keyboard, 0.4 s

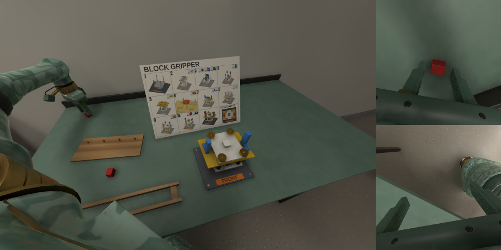R 438 248 -8, 0 100 1, -52 1 -85, 110. L -529 413 501, 0 100 0, -89 0 45, 45. Base. Head 29 46. Camera 446, 0 72 70, 100 0 0

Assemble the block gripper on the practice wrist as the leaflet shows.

L> f13
